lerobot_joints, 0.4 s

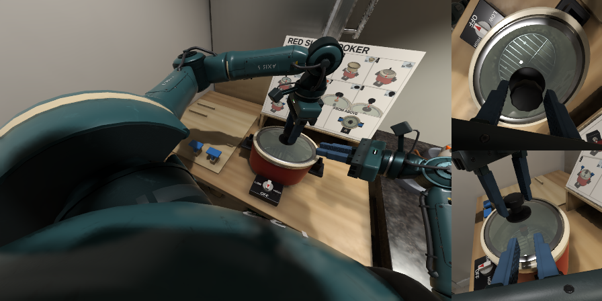R joints 44 6 -35 80 -91 74 -56, 484 104 178, -12 93 -34, 99 13 0, 20. L joints 86 46 -76 103 -91 101 -166, 459 201 190, 0 0 -100, 69 73 0, 48. Torso joints 459. Base. Head 50 49. Camera 79 60 504, 42 51 -75, 77 -64 0
{"right_j1.pos": 44.1, "right_j2.pos": 5.7, "right_j3.pos": -34.7, "right_j4.pos": 80.5, "right_j5.pos": -91.1, "right_j6.pos": 74.0, "right_j7.pos": -56.2, "right_grip.pos": 19, "left_j1.pos": 85.5, "left_j2.pos": 45.6, "left_j3.pos": -76.2, "left_j4.pos": 102.9, "left_j5.pos": -90.8, "left_j6.pos": 101.0, "left_j7.pos": -166.4, "left_grip.pos": 44, "t1.pos": 458.7, "forward.pos": 0.0, "left.pos": 0.0, "turn_left.pos": 0.0, "pan.pos": 50.2, "tilt.pos": 48.6}

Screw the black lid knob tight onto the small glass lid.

{"right_j1.pos": 43.2, "right_j2.pos": 4.4, "right_j3.pos": -35.9, "right_j4.pos": 79.4, "right_j5.pos": -92.2, "right_j6.pos": 72.4, "right_j7.pos": -57.2, "right_grip.pos": 19, "left_j1.pos": 86.8, "left_j2.pos": 45.6, "left_j3.pos": -77.2, "left_j4.pos": 102.7, "left_j5.pos": -90.0, "left_j6.pos": 100.7, "left_j7.pos": -128.4, "left_grip.pos": 44, "t1.pos": 457.2, "forward.pos": 0.0, "left.pos": -0.1, "turn_left.pos": 0.0, "pan.pos": 50.1, "tilt.pos": 48.6}
